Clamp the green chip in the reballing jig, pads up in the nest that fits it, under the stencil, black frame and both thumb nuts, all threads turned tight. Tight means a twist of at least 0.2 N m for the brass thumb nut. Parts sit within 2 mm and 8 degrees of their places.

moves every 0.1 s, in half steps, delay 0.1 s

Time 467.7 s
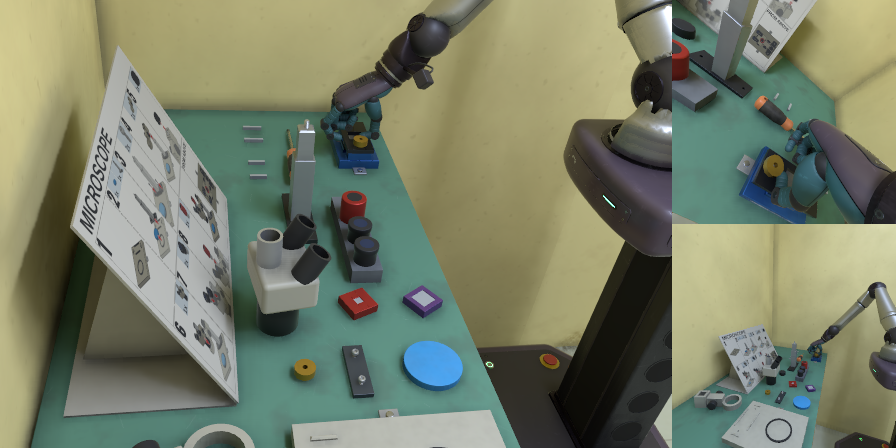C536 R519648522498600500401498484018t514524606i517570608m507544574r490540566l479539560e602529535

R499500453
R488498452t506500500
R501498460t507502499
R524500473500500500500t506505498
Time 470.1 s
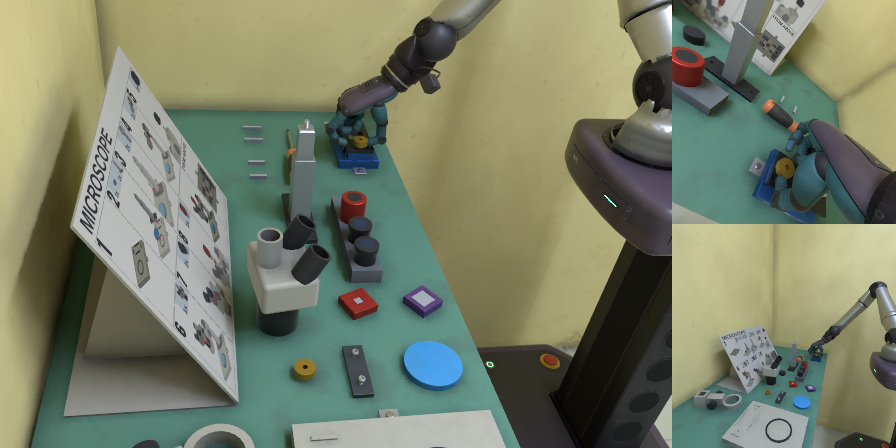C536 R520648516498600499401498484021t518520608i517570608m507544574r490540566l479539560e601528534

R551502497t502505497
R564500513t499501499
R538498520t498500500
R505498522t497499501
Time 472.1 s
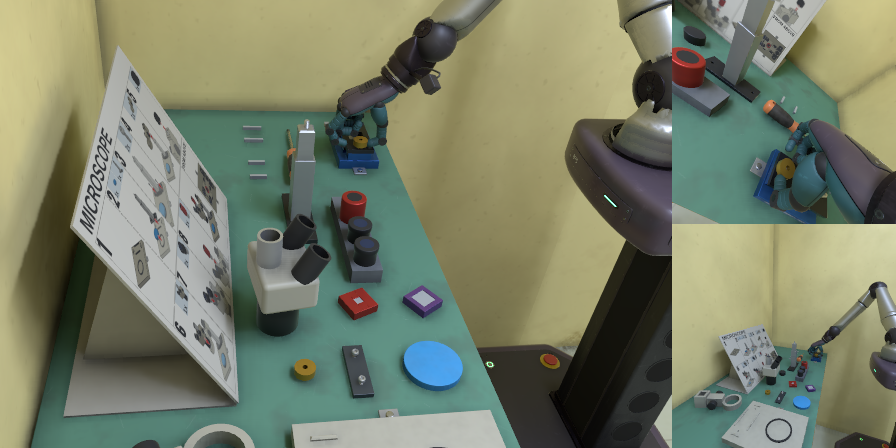C536 R520648516498600499401498483021t519521608i517570608m507544574r490540566l479539560e601528534

R552500499t501505497
R564500513t499501500
R538500520t498499501
R505500522
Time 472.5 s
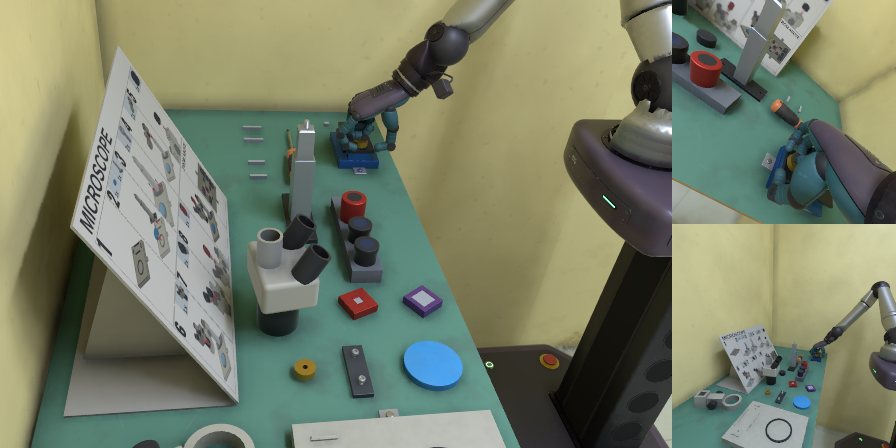C536 R527649516498600500401498484018t519525606i517571608m507544574r490540566l479539560e607528537

R487500528
R486500540t499500500
R502500545i499498500
R516500544
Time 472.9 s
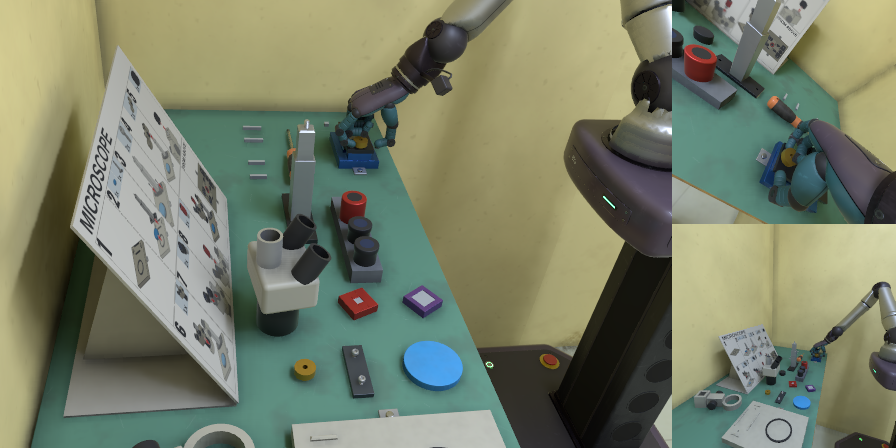C536 R525649521498600500401498483020t517524606i517574608m507544574r490540566l479539560e607529537

R502500530i500495499
R473498514i501493498
R446498497
R437498485i500498499
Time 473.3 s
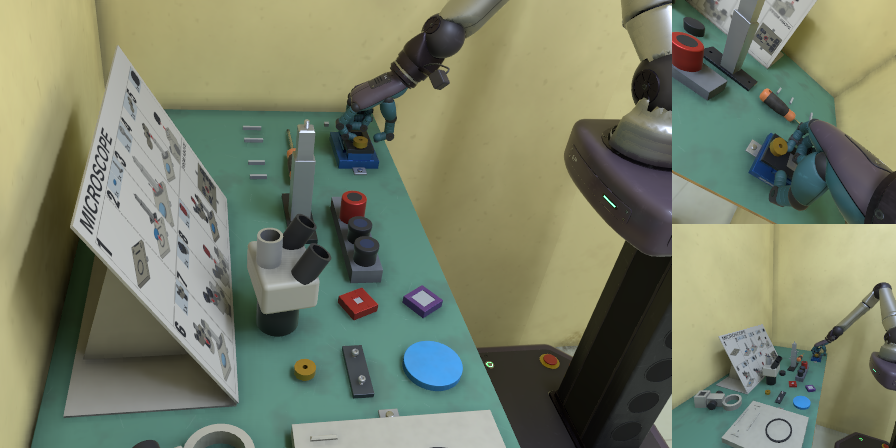C536 R522649525498600500401498484017t517524606i517568607m507544574r490540566l479539560e606530538

R465498480i500502500
R499498476
R517498470i500502501
R516498459
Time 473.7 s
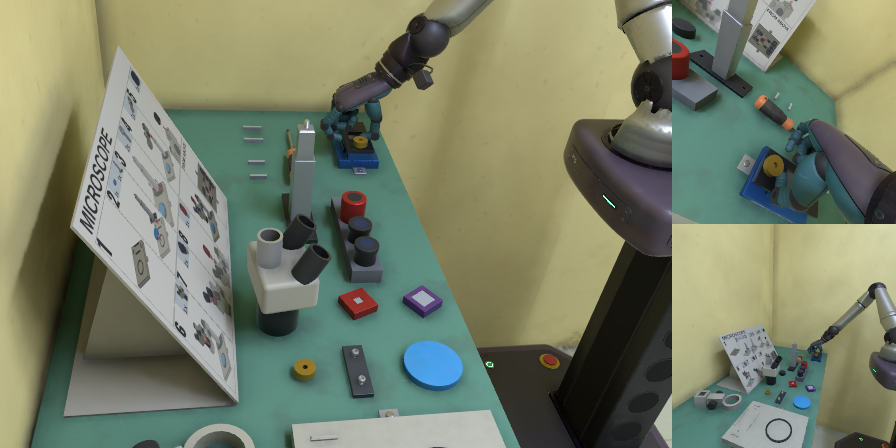C536 R519649522498600500401498484018t514524607i517570607m507544574r490540566l479539560e602529536

R499500453t504500500
R488498452
R501500460t507502499
R524500473t506505497
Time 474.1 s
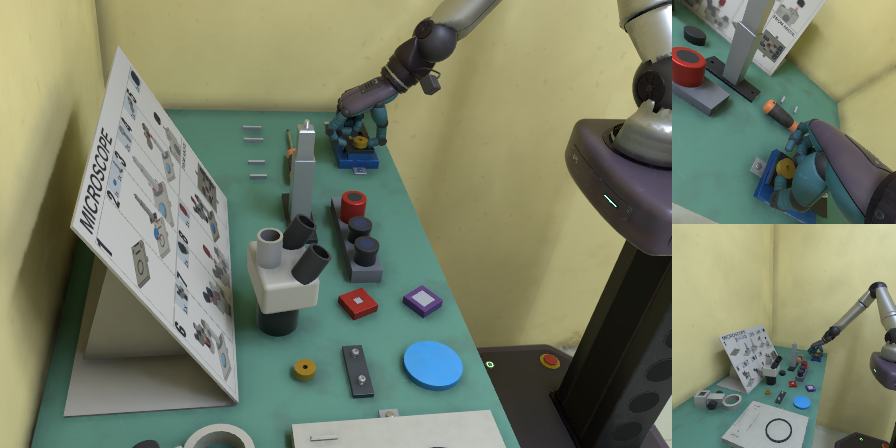C536 R520649516498600499401498484021t518521608i517570608m507544574r490540566l479539560e601529534

R552502499t502505497
R567500513t499502499
R553498514t497500501
Rt497499501
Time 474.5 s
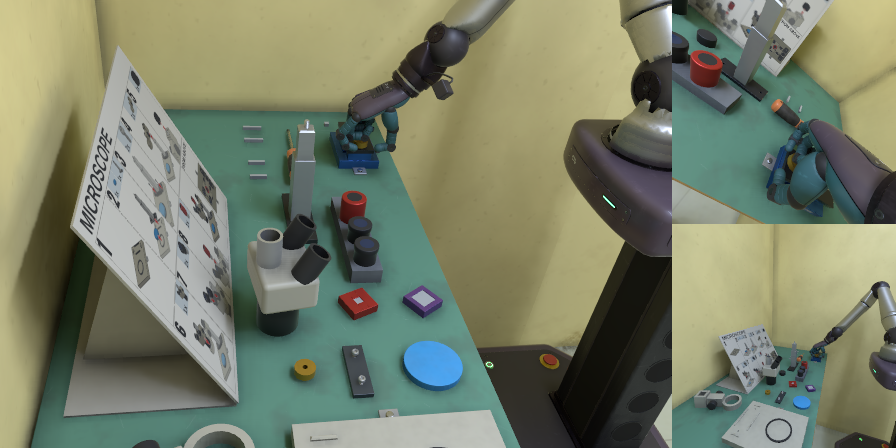C536 R527649516498600500401498484017t519525606i517571608m507544574r490540566l479539560e608528537

hold
hold
hold
R490500510i499498499
R476500517i499497499
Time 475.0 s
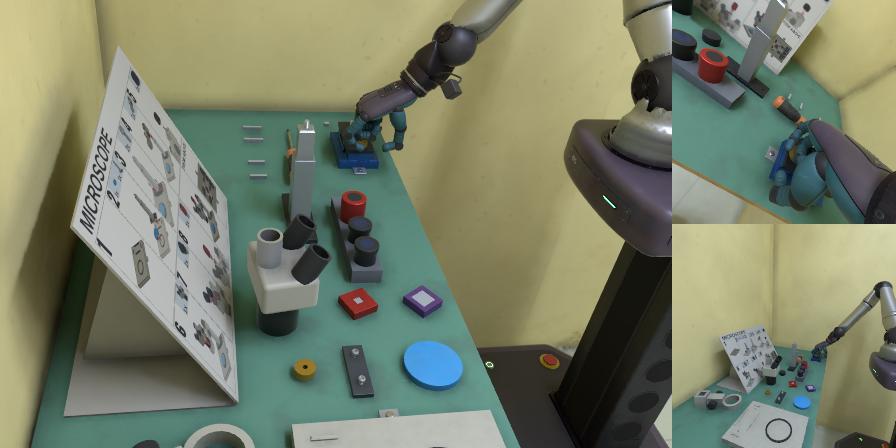C536 R529649516498600500401498483019t517524606i517572608m507544574r490540566l479539560e609528537

R473500530
R480498543
R500498551
R515500548
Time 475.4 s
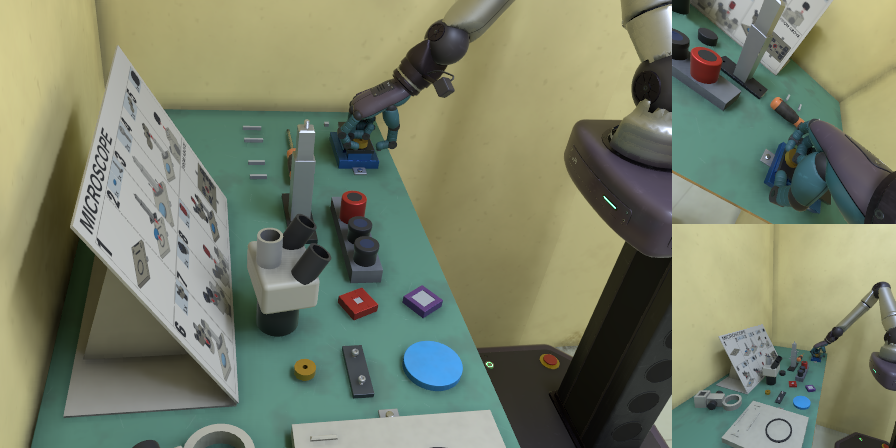C536 R525649519498600500402498482019t517524606i517573608m507544574r490540566l479539560e607529537

R501500537
R477498515i500493498
R470494486i500494498
R479490465i500499499
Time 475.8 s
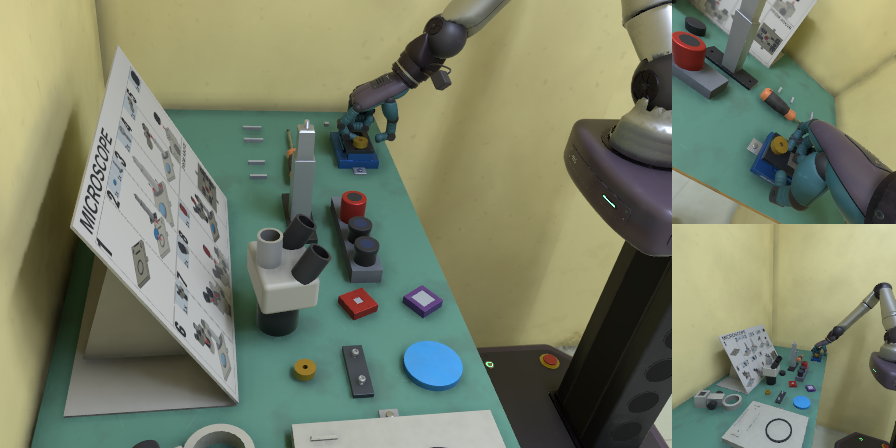C536 R524649525498600500401498484018t517524606i517569607m507544574r490540566l479539560e607530538

R496492463i500501500
Ri500502501
hold
hold
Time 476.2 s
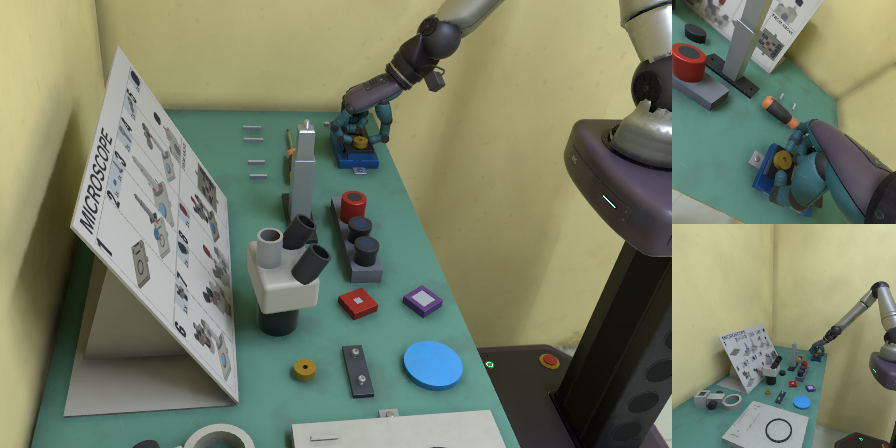C536 R523648520498600500401498484018t517524606i517569607m507544574r490540566l479539560e605528536

R501498498
hold
Rt501512500i501488500
hold
R501500498t500505499i500499499
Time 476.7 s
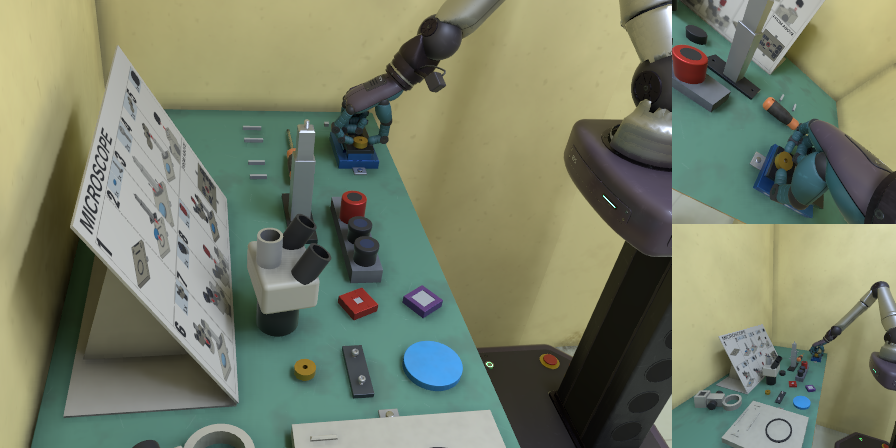C536 R523648520498600500401498484012t517528608i517565609m507544574r490540566l479539560e605528536

Rt501508495i502493494m500500498r500501498l500500498
Rt502516491i503486490m500500497r500500497l501500497
Rt503519490i504482489m500500497
Rm500500497r500500497l501501497
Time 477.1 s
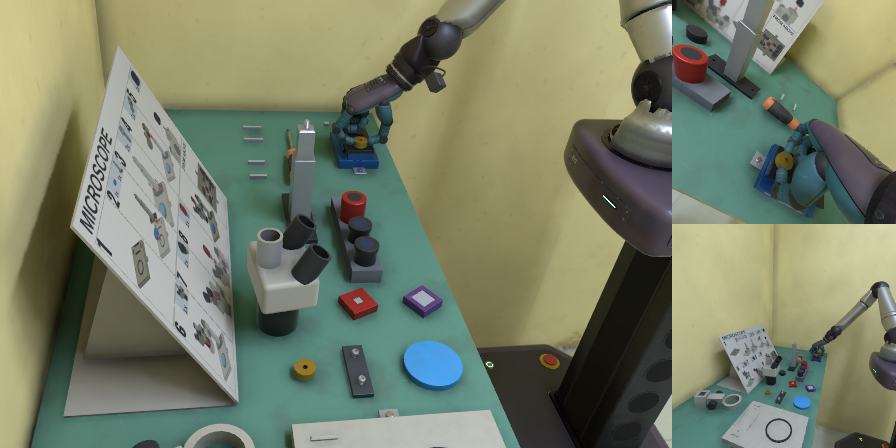C536 R523648520498600500401498484011t518528606i520565607m507544572r490540563l479539557e605528536

Rt502522489i502480489m500500497r500500497
Rm500500497l500500498
Rt505522489m500500497r500501497l500500498
Rt507522489m500500497l500500498
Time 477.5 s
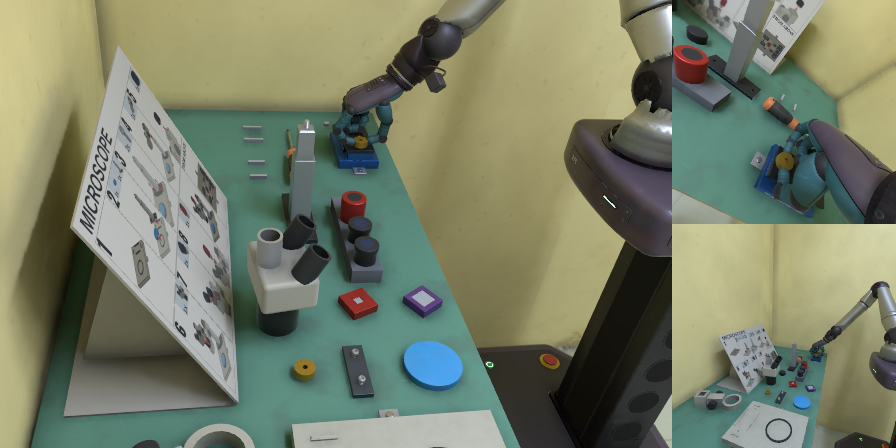C536 R523648519498600500401498484011t514529607i517565608m507544568r490540560l479540554e605528536

hold
R498500499500524500500m500500497r500501498l500501498
R498500499500566500500
R498500499500606500500e429454407
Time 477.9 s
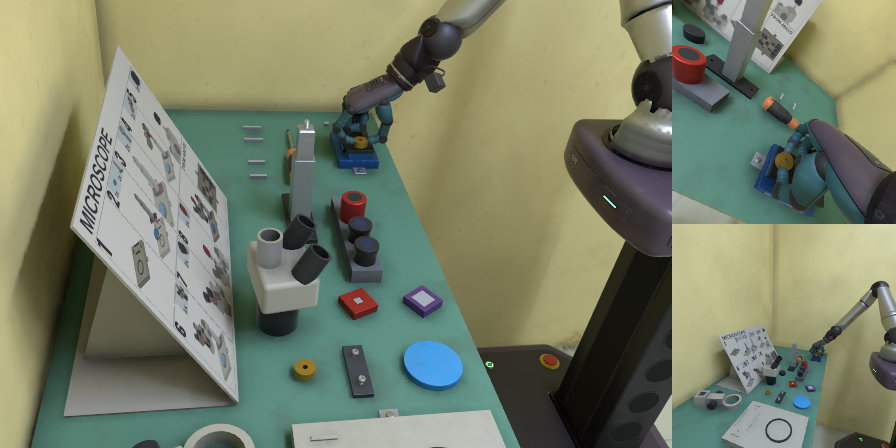C536 R523648519498600500400498494011t515528607i517565608m507544564r490542557l478541552e603526533

R500500500502632501500i504481489m500501498r500501499l500501499
R500498500502644501500e405470382
R502498501503646500500
R503498500503624500500
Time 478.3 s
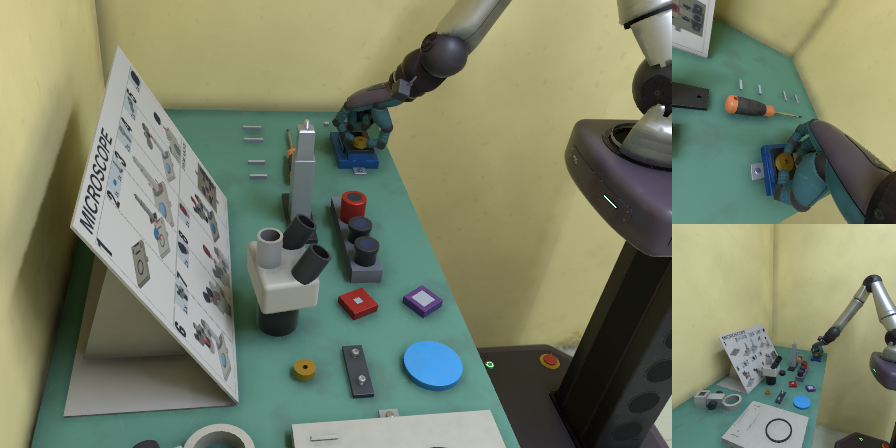C536 R522648519498600500421498562012t512528607i518564608m507545562r490542556l478542551e590521516

R504500501501582498500t510523488i503482490
R504500501501542498500
hold
hold
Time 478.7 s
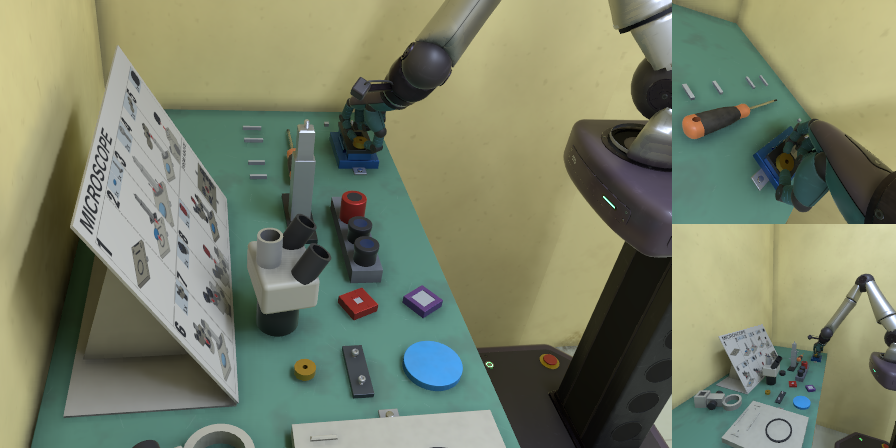C536 R523648519499600502446498584011t511528607i520564608m507545562r490542556l478542551e584521510

Rt512523487
Rt509518491i501485492
R503498500t503506498i500495498
Rt499499500i500501500
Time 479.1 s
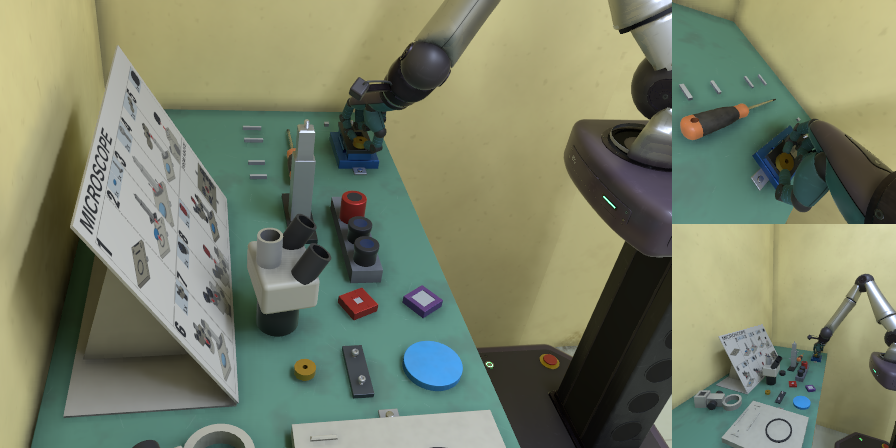C536 R523648519499600502447498585011t511529607i520564608m507545562r490542556l478542551e584521510

Rt499496501i500503500
Rt499494500i500505500
Rt503493501i499507500m500499505r500499502l501498502
Rt505497499i498504500m500498507r500498506l500499503
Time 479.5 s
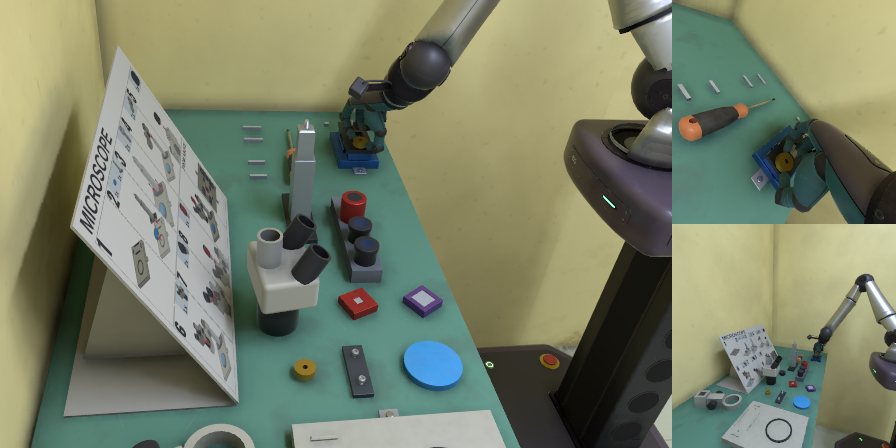C536 R523648519499600502448498585019t511523607i520570608m507545564r490542557l478541551e584521510

Rt505500499i497502500m500499508r500500505l501498506
Rm500500506r500499503
Rt502501500m500500504r500500502l500500502
Rm500500503r500500502l500500502
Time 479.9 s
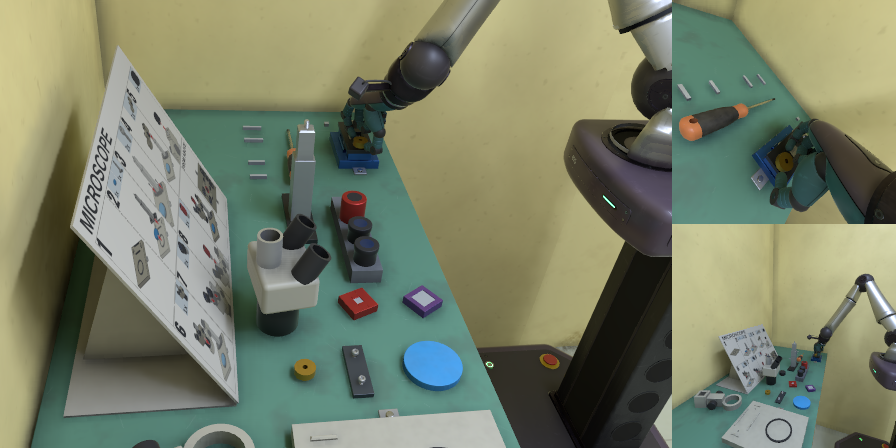C536 R523648519499600502448498585020t516523607i517571608m507543573r490541562l478540557e584521510

Rt501500500r500500502
R502496501i500499500r500499503l501499502
R502486501t500503499i500497499m500500499r500499502
R503474500t500501500i500499500m499500500r500500502l500500501
R501462498
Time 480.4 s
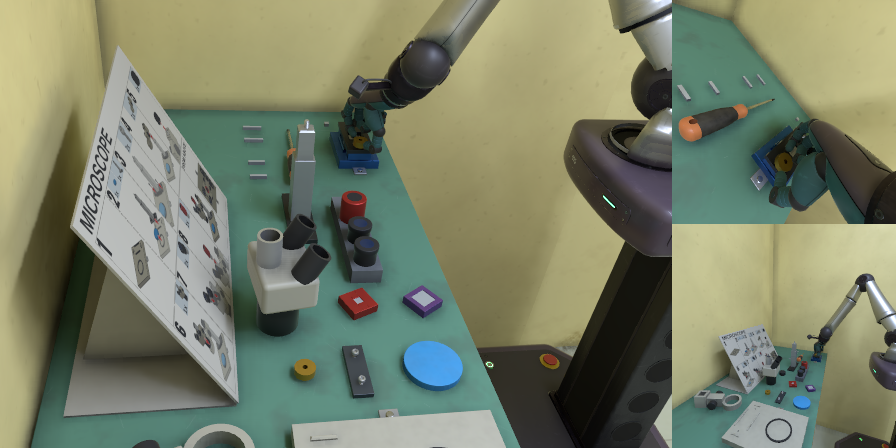C536 R523646519499600502448498585017t517524606i517569607m506543573r490540566l479539559e585520509

R501454496t500499500m500500501
R499440489501496498500e542468483
R499424479501492498500
R496406458503484497500
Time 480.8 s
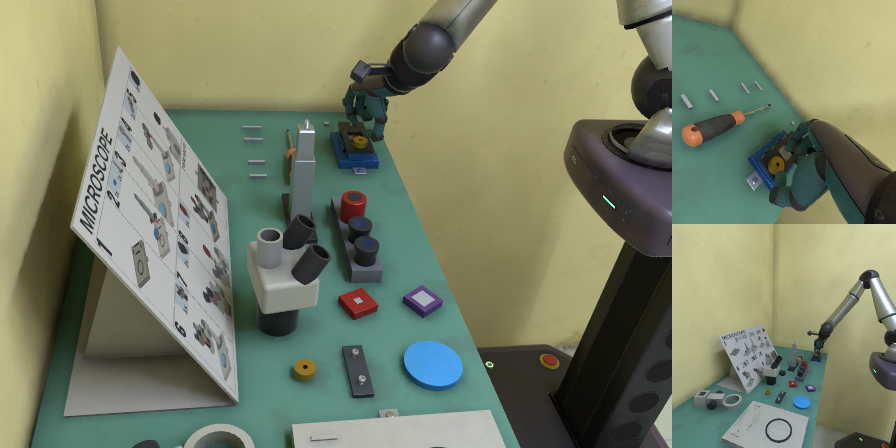C536 R522638518499600502446498584018t517523606i517570608m506543574r490540566l478539560e591515507

R492394437503478497500
R488392413504470495500
R486396399502464494500
R487406386505458494500
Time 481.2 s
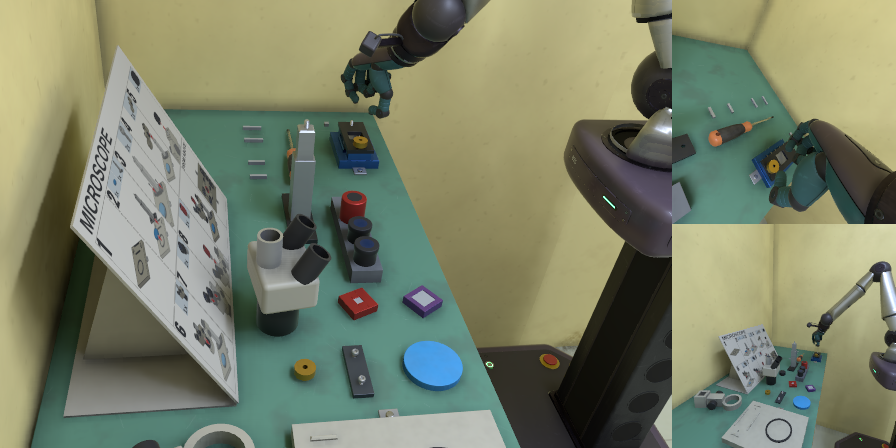C536 R521621506501600504435497576019t517523606i517570608m506543574r490540566l478539560e602508498

R484414379505456494500
R484424374506454492500
R482432370508452493500
R481440364508450493500
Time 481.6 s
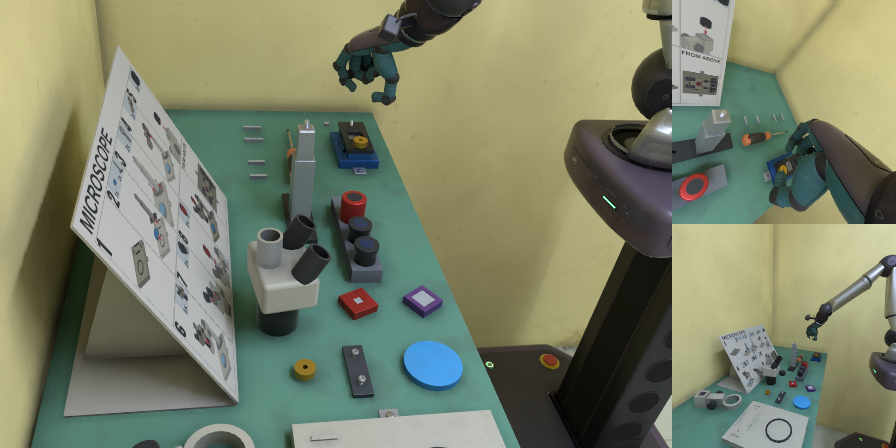C536 R518609487503600508418498558019t517523606i517570608m506543574r490540566l478539560e608504492

R481446361508448496500
R482454360508448496500
R481462358508448496500
R480470356508446496500
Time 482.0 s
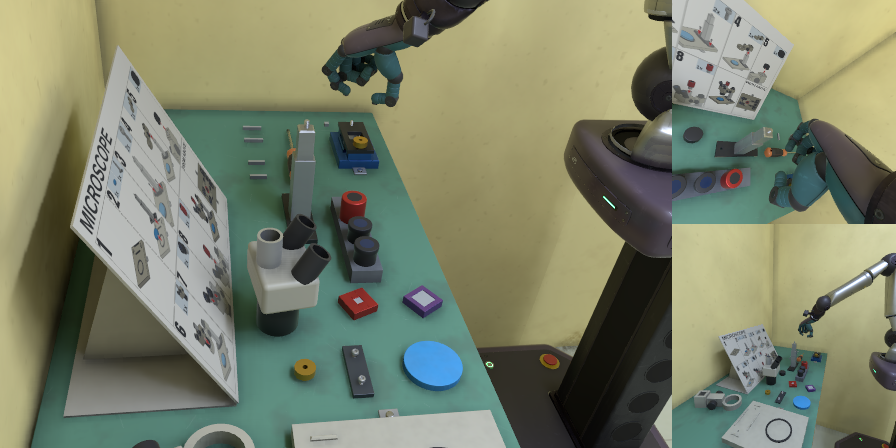C536 R515601465502599514405497532019t517523606i517570608m506543574r490540566l478539560e607504490

R480476356510444498500
R482484354510444498500
R482492354510444500500
R482504354510444500500
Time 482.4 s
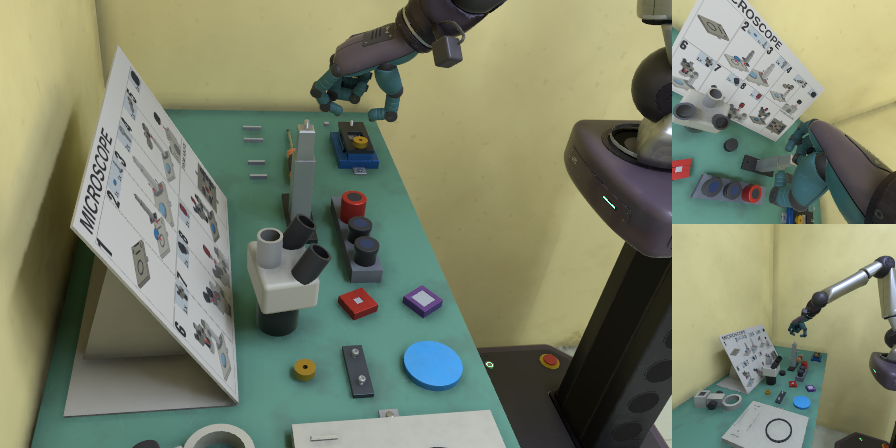C536 R512598439498598521400498499019t517523606i517570608m506543574r490540566l478539560e598507489

R482514354510444500500
R482528357509444502500
R481540361510446503500
R482556367509446505500
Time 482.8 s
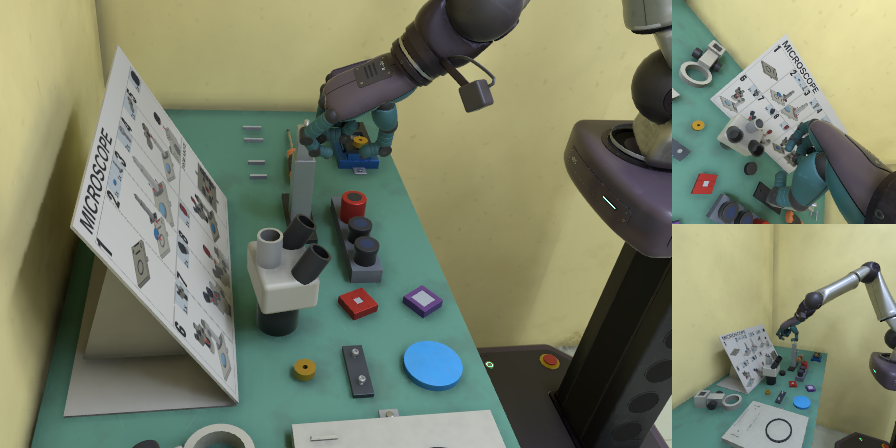C536 R509601419491597524404499472019t517523606i517570608m506543574r490540566l478539560e583514484

R482570375509448505500
R484588389506452505500
R485602403506456505500
R487618420503462505500
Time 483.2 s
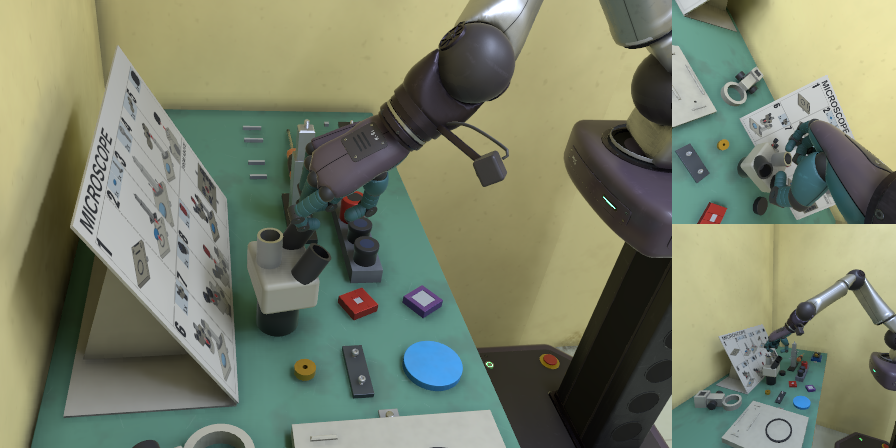C536 R505614400483595526415499447019t517523606i517570608m506543574r490540566l478539560e570524476

R489628437503468505500
R491638457502476504500e434582457
R493640474500482503500
R496630489500488503500
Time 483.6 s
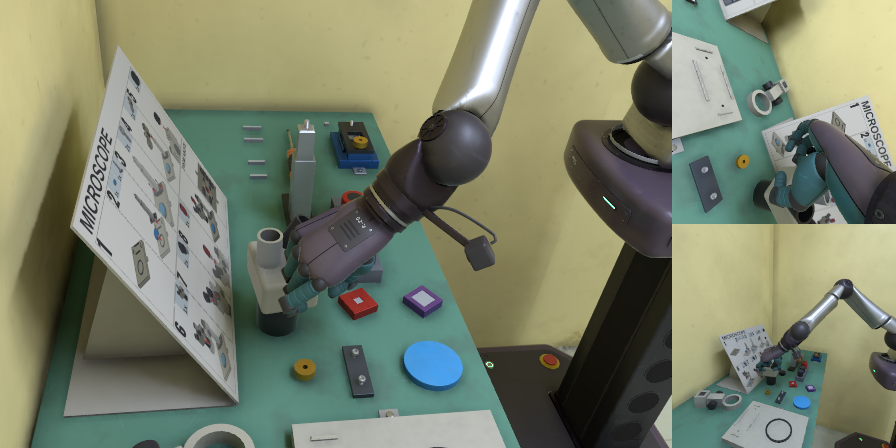C536 R503635391477594525424499435019t517523606i517570608m506543574r490540566l478539560e560536468

R497614500499492502500
R499586504
R499564507
R501536506
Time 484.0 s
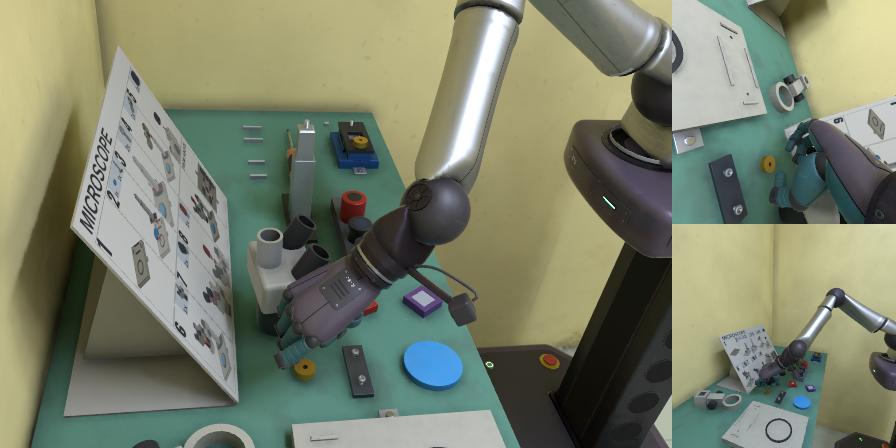C536 R503651391476594524426498432019t517523606i517570608m506543574r490540566l478539560e554545465

R502518504500500500500
hold
hold
hold
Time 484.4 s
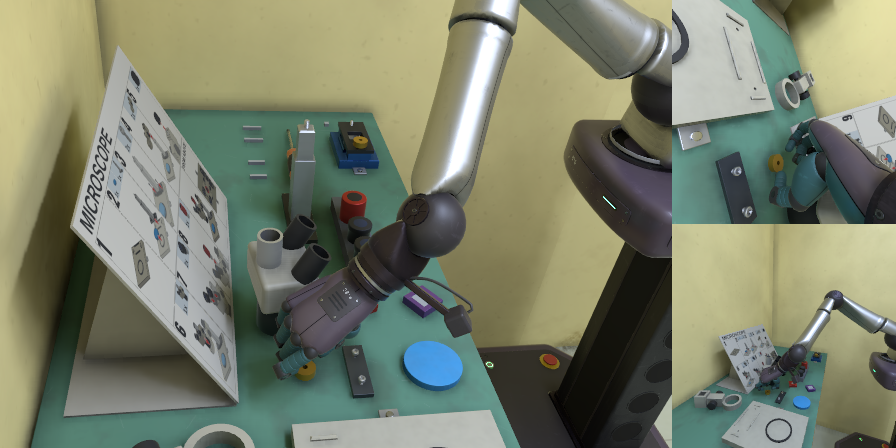C536 R503653391476594524427498432019t517523606i517570608m506543574r490540566l478539560e554547464

hold
hold
hold
R501498506
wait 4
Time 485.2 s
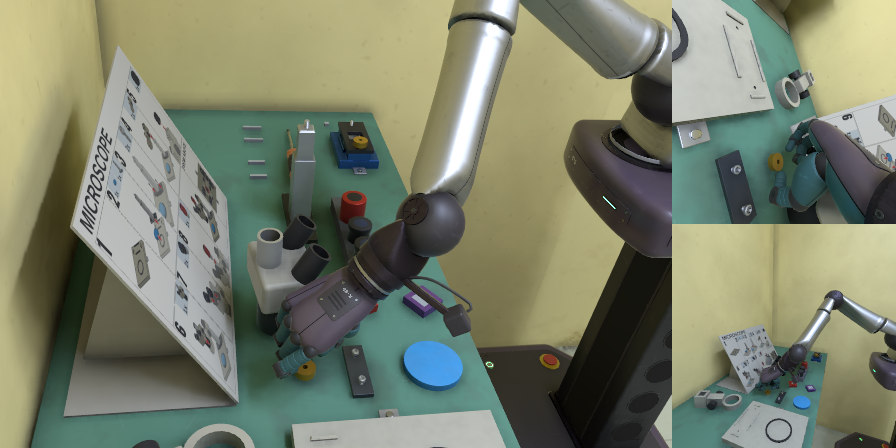C536 R502653392476594524426498432019t517523606i517570608m506543574r490540566l478539560e554547465

R502504501
R502512501
R502518501
R500522503t501505500i501495500
R500518503
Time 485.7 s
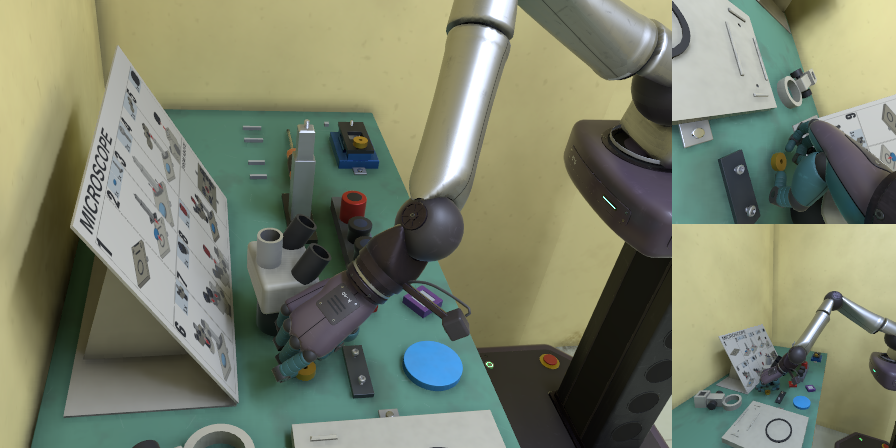C536 R502656392476594524426498432015t517525606i517568608m506543574r490540566l478539560e553548464

R500514503i501495500
R502508501t500502500i500499500
Rt500498500i500498499
Rt500501499i500496498m500500498r500500498l500500498
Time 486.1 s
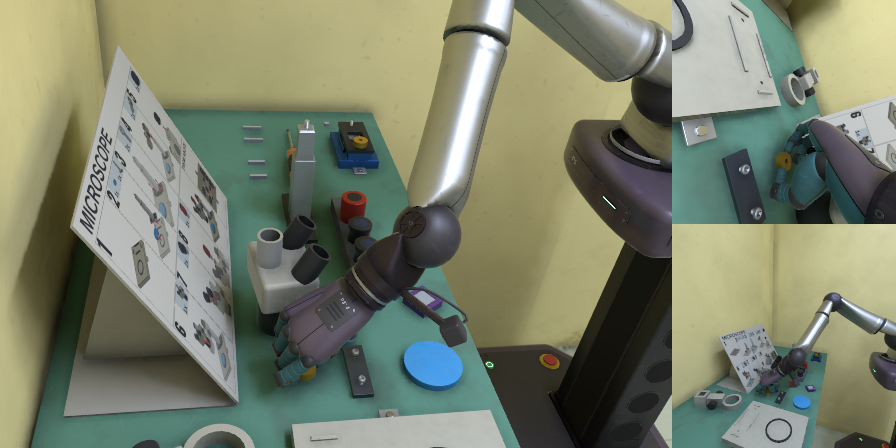C536 R502658391476594524426498432013t517527606i518566608m506543574r490540566l478539560e552550464

Rt500505498i501493497m500500497r500500497l501500497
Rm500500497
Rt501507498i501492498m500500497r500500497l501501497
R502494501m500500497r500500497
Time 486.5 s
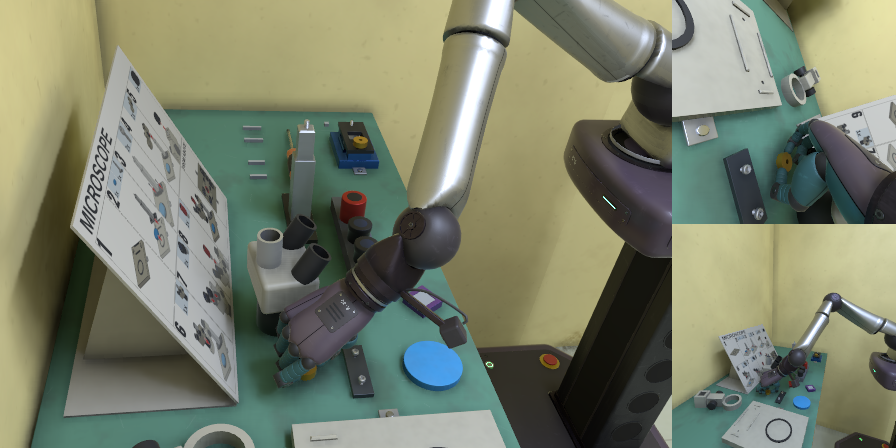C536 R502658391476594524426498432012t517527606i518565607m506543571r490540563l479539556e552550464

R502488501t501507497m500500497l500500498e499498507
R502482501m500500497r500500497l500500498
R500478503
R500482503m500500497r500500497l500501498
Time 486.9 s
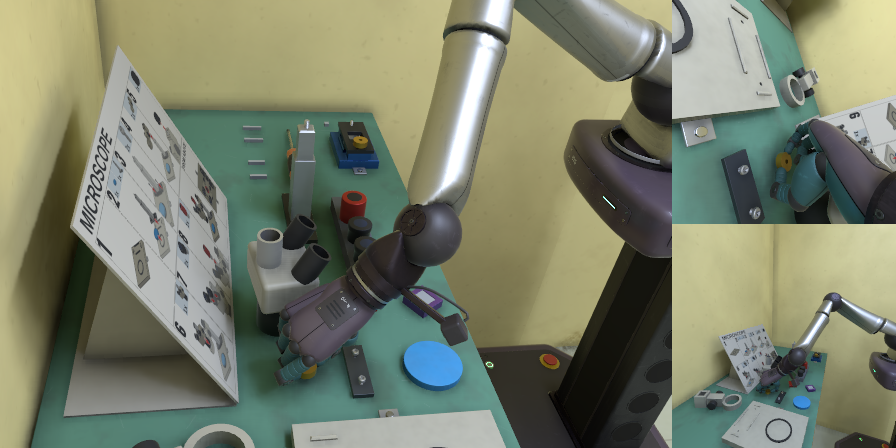C536 R502656391476594524427498432011t518528607i517564608m506544567r491540559l479540554e552549464

hold
R502494501m500500497r499501498l500501498
hold
hold
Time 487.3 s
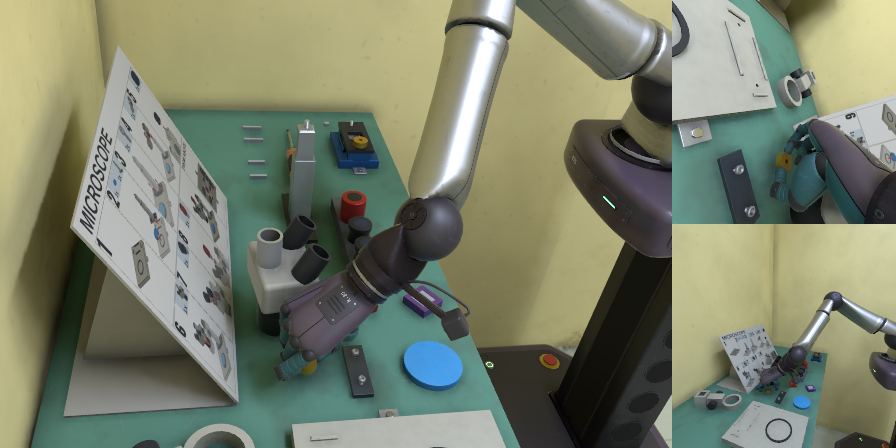C536 R502655391476594524426498432011t518528607i517564608m506544564r490541557l478541552e553548465

R503484500m500501499r500501499l500501499
R503468497
R505442494
R505420494500502500500
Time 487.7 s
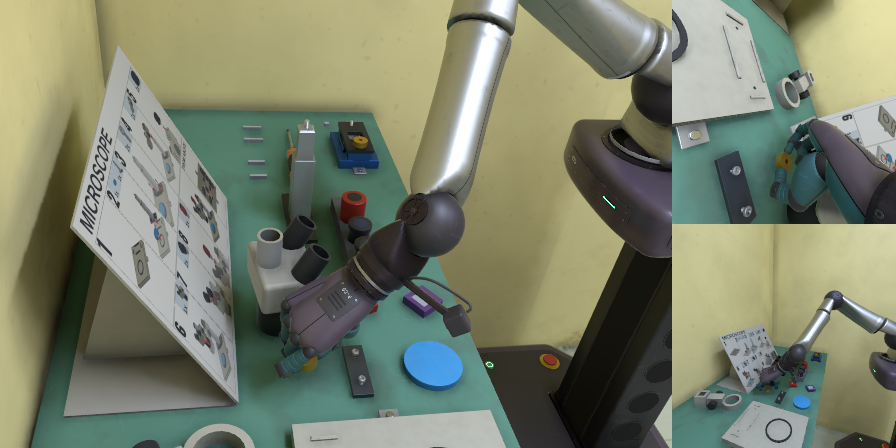C536 R502651391476594524426498432012t518528607i517564608m506544563r490542556l478542551e554546465

R507394498500504500500
R508372506500506500500e543432527
R512362523500508500500
R514360543500510500500
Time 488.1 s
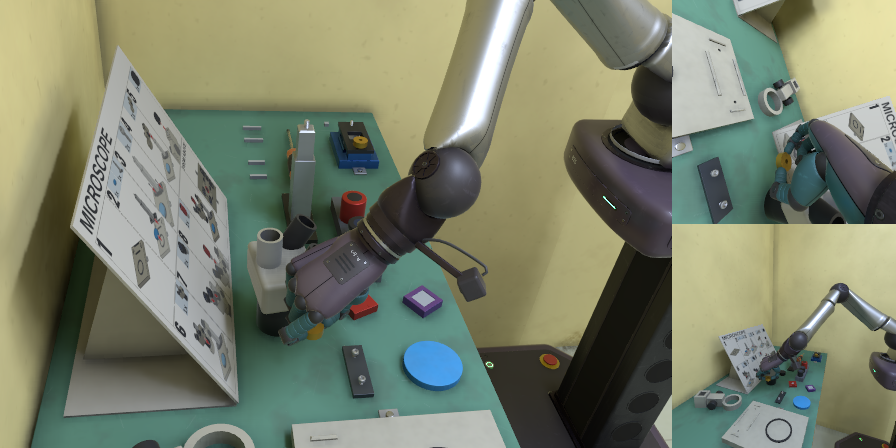C536 R503633391476594524425498434012t518528607i517564608m506545563r490542556l478542551e560535468

R517370565500514500500
R516382585500516500500
R518400605500520500500
R518416620498522499500
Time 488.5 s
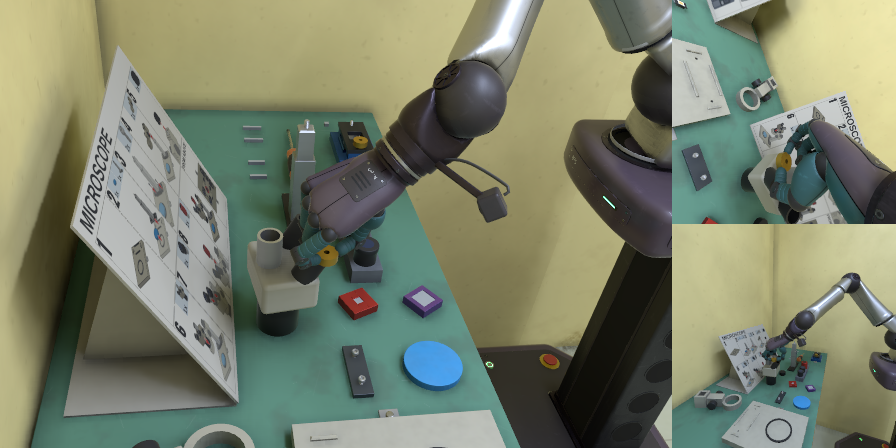C536 R506614403478594526420497441012t518528607i517564608m506545563r490542556l478542551e572522478

R520434632500524497500
R519450639500524497500
R518464643501524498500
R518476646500524500500
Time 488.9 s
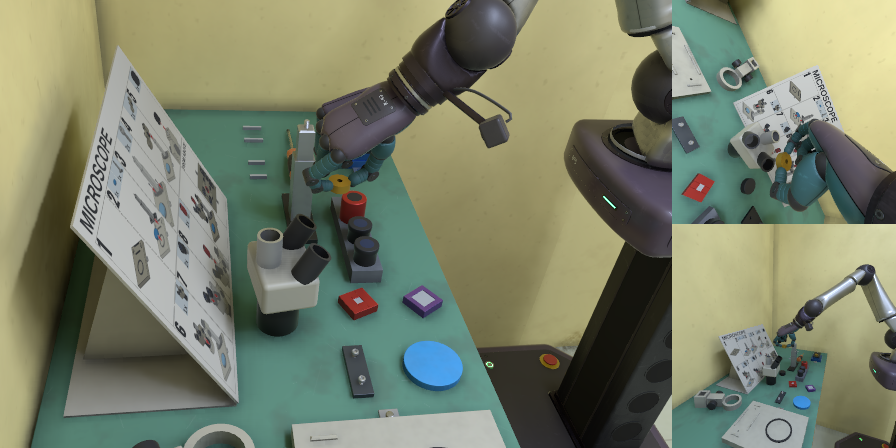C536 R508605424482594528413498451012t518528607i517564608m506545563r490542556l478542551e586513488

R519486649500524500500
R519494649500524500500
R519502649500524500500
R517508648500522500500
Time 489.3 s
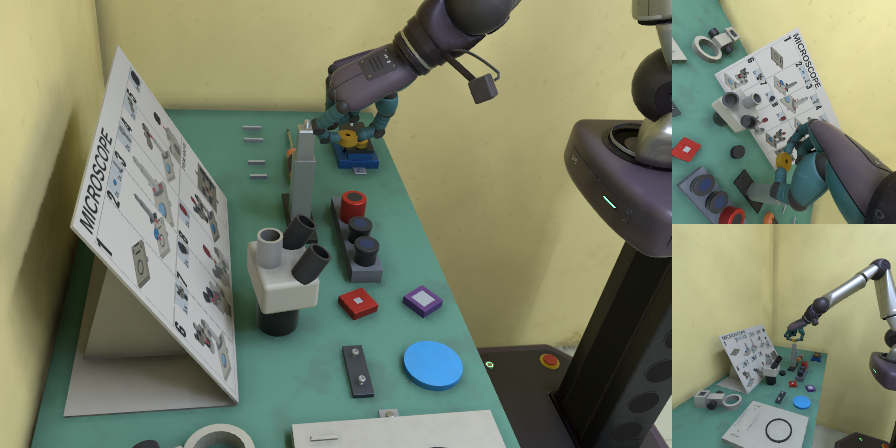C536 R511603447485594530407497463012t518528607i517564608m506545563r490542556l478542551e600507493

R517514648500522500500
R517518648500522500500
R517522648501524498500
R517526648501524498500
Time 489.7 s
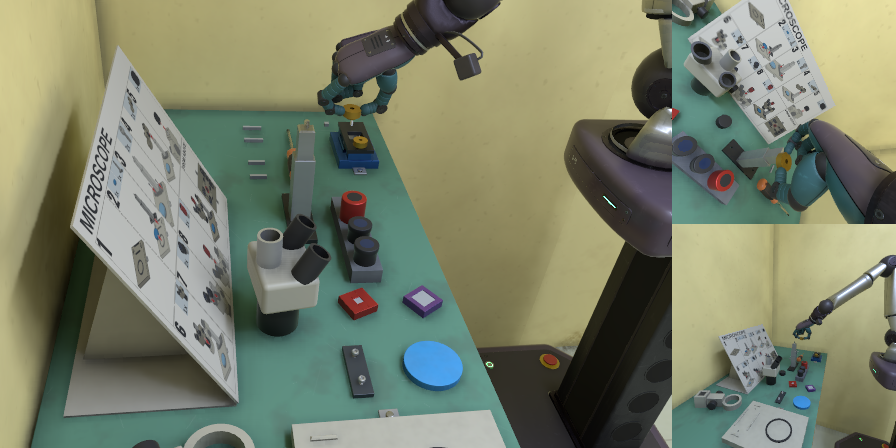C536 R513607473490594532403498476012t518528607i517564608m506545563r490542556l478542551e609505495

R517532645500522500500
R515536643500522500500
R516542642500522500500
R516546642500522500500t499507496r500501499
